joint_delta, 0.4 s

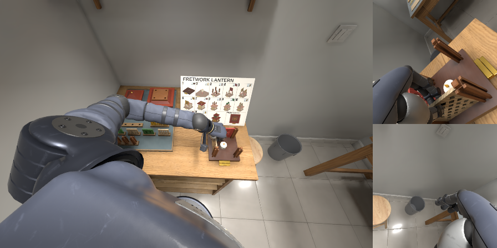R joints -20 132 28 111 101 -50 47, 529 -290 531, 0 0 -100, 100 0 0, 96, tips 15 -12 123, 21 106 124, 4 106 125, -13 107 122, -28 104 102. L joints 40 44 -76 105 32 -43 12, 479 113 116, 17 11 -98, -58 81 -1, 1, tips 15 -39 124, 24 -55 125, 6 -55 125, -10 -42 56, -22 -41 51. Torso joints 899. Base. Head 35 56. Camera 108 41 768, 46 32 -83, 58 -82 0

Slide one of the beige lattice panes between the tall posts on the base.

Rt500500500 L500500500500500500500506t500504500i500497500m500497500r500501500l501500500 B500500500 E499500
